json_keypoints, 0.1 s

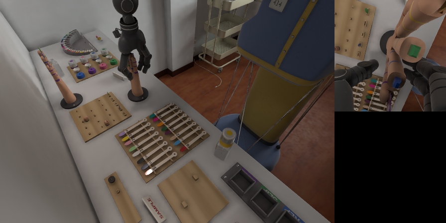R 660 -260 938, 3 -7 -100, -94 -34 0, 47, tips 0 -36 177, 15 34 178, -15 34 178. Base. Camera 853 332 1365, -32 -58 -75, -85 53 -5
{"arm": {"points": [656.6, -251.6, 1057.9, 691.9, -248.9, 938.5, 628.7, -271.6, 938.2], "thumb": [0.0, -35.8, 177.0], "index": [15.2, 33.8, 178.2], "middle": [-15.2, 33.8, 177.9]}, "base": [0.0, 0.0, 0.000]}

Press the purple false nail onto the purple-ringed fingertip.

{"arm": {"points": [659.2, -253.6, 1045.7, 693.4, -249.7, 926.0, 630.1, -272.4, 926.0], "thumb": [0.0, -35.8, 176.9], "index": [15.2, 33.0, 178.2], "middle": [-15.2, 34.4, 177.8]}}
